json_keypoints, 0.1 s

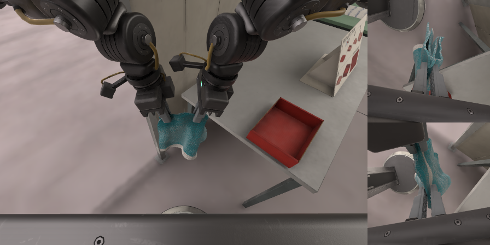R 380 -37 1106, 0 23 -97, 100 1 0, 9. L 379 45 1106, -1 -23 -97, 100 -1 -1, 8. Base. Head 0 55. Camera 123 0 1440, 57 0 -82, 0 -100 0
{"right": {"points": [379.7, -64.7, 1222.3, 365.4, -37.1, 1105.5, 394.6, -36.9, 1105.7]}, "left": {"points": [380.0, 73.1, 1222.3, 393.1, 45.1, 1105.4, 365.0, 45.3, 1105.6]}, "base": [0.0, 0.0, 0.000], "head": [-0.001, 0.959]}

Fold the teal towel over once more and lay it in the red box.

{"right": {"points": [378.9, -65.1, 1222.7, 366.5, -37.5, 1105.9, 392.4, -37.4, 1106.0]}, "left": {"points": [379.3, 73.2, 1222.7, 390.5, 45.2, 1105.9, 366.2, 45.5, 1106.1]}, "base": [10.1, -0.6, -0.123]}
